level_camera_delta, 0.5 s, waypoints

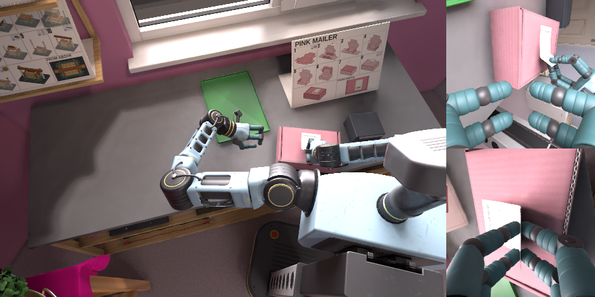R 335 1064 482, 6 88 47, -10 48 -87, 0, tips 19 -6 130, 19 6 130, -19 5 130, -19 -6 130. L 134 1041 510, 82 56 -7, 56 -83 -6, 15, tips 19 16 109, 19 -16 109, -19 -16 109, -19 16 109. Base. Camera 1956, -1 91 42, 100 1 0

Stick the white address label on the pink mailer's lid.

R500507497485500502500t500499500i500501500m500501500r500499500 L500500500500500500499t500500500i500500500m500500500r500500500 B500500500
